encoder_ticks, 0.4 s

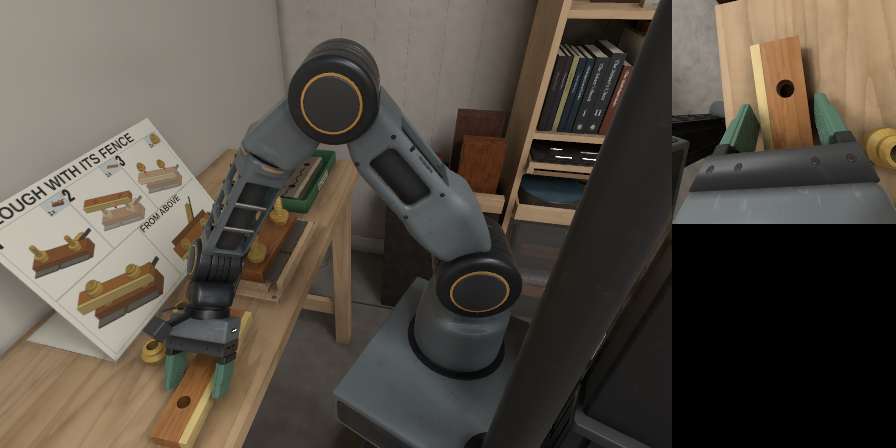R joints -28 31 118 63 48 43, 359 301 26, -26 61 -75, 92 39 0, 69. Torso joints 476. Base. Camera -30 461 580, 47 -66 -59, -82 -57 -2
1728,2403,3394,2770,2589,2540,69,476,0,0,2048

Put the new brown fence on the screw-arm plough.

1728,2403,3394,2770,2589,2540,41,476,0,0,2048
